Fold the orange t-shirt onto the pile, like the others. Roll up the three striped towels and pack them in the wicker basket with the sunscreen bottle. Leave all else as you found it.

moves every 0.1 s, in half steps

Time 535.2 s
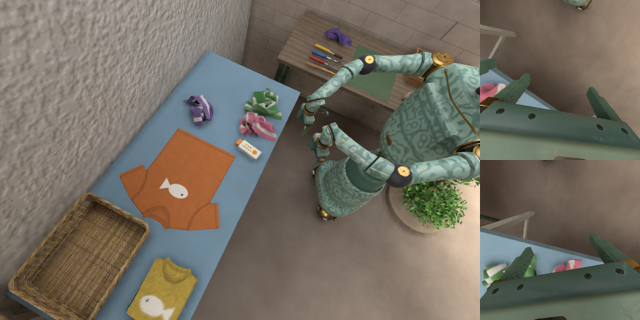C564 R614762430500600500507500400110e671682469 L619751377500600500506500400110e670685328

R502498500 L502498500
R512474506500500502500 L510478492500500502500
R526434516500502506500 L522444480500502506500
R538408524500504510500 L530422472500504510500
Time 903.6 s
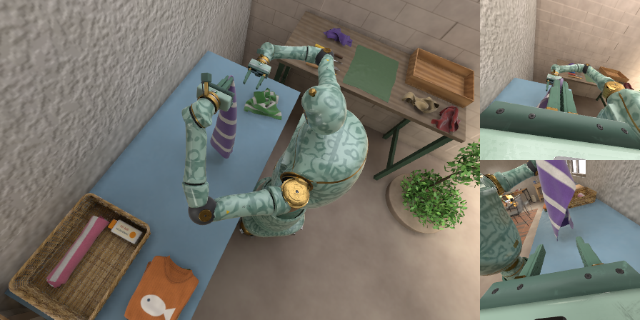C564 R538724460458526413410500543060e632699494 L507651397543517589590500457003e491685291

hold
hold
hold
hold
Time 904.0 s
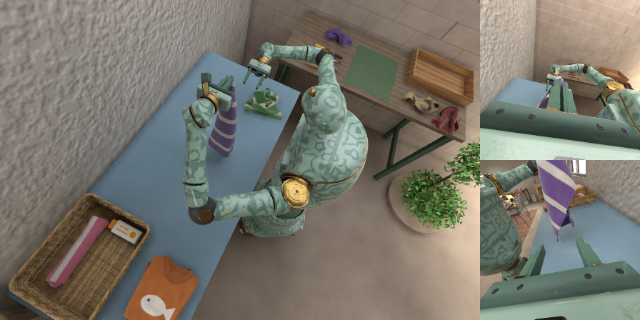C564 R538724460458526413410500543060e632699494 L507651397543517589590500457003e491685291

hold
hold
hold
hold
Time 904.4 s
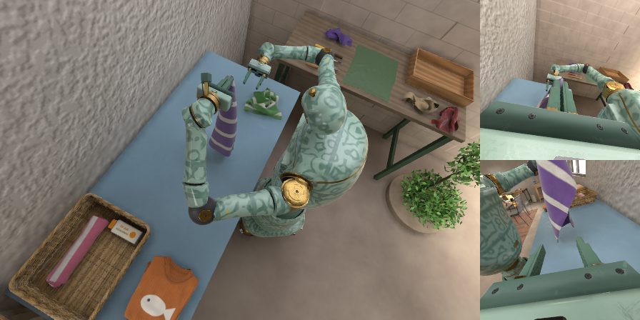C564 R538724460458526413410500543060e632699494 L507651397543517589590500457003e491685291

hold
hold
hold
hold
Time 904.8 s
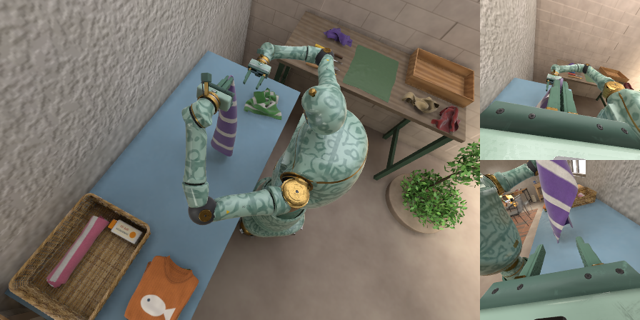C564 R538724460458526413410500543060e632699494 L507651397543517589590500457003e491685291

hold
hold
hold
hold
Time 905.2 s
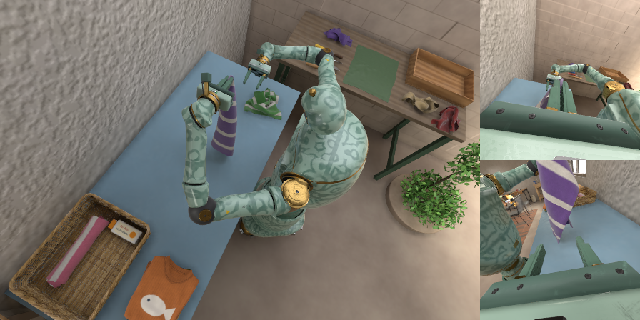C564 R538724460458526413410500543060e632699494 L507651397543517589590500457003e491685291

hold
hold
hold
hold
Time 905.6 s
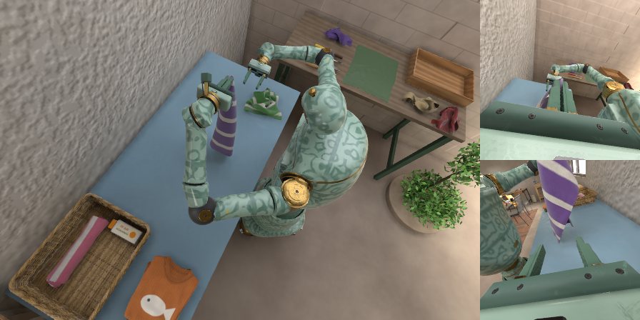C564 R538724460458526413410500543060e632699494 L507651397543517589590500457003e491685291

hold
hold
hold
hold
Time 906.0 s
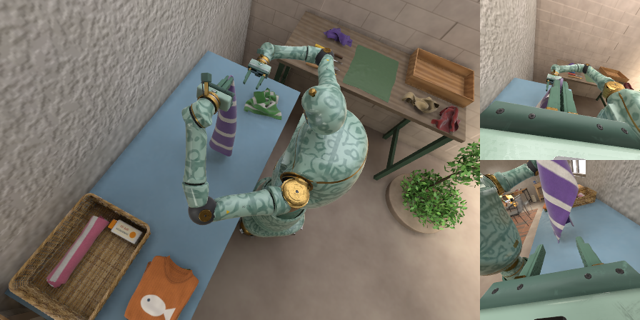C564 R538724460458526413410500543060e632699494 L507651397543517589590500457003e491685291

hold
hold
hold
hold
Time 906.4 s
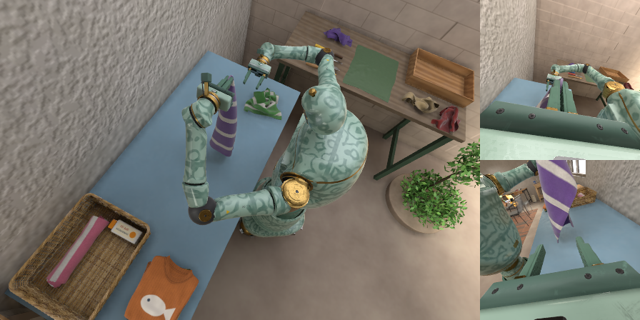C564 R538724460458526413410500543060e632699494 L507651397543517589590500457003e491685291

hold
hold
hold
hold
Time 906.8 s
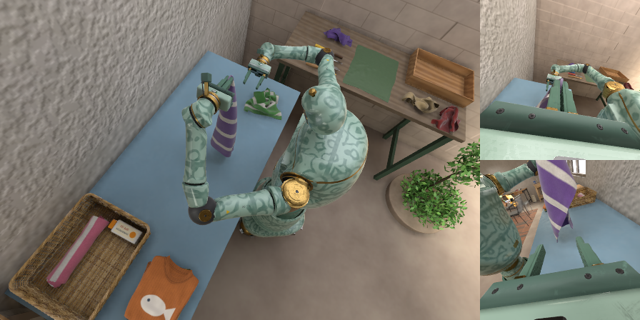C564 R538724460458526413410500543060e632699494 L507651397543517589590500457003e491685291

hold
hold
hold
hold
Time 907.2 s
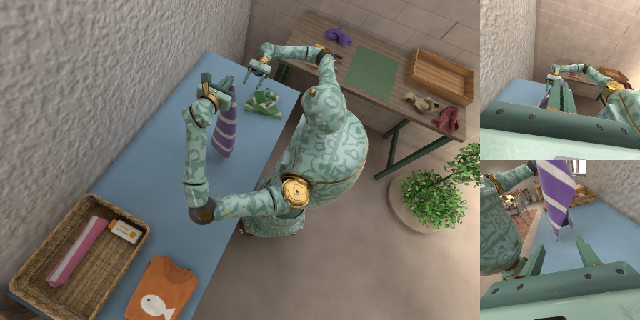C564 R538724460458526413410500543060e632699494 L507651397543517589590500457003e491685291

hold
hold
hold
hold
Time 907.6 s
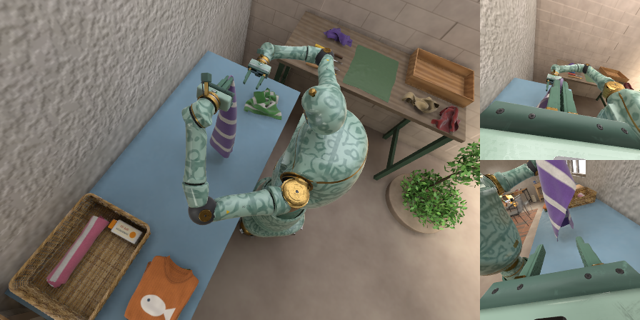C564 R538724460458526413410500543060e632699494 L507651397543517589590500457003e491685291

hold
hold
hold
hold
